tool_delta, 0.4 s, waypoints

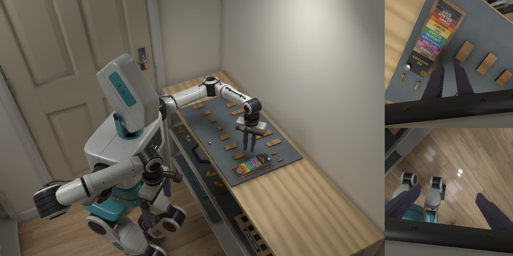R -156 1059 732, 0 100 0, -39 0 -92, 128. L 228 1232 1184, 1 100 0, -90 1 43, 23. Base. Camera 1308, -2 68 74, 100 3 0

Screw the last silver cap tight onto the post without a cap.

R500500500 L496563500499499414500 B500500500
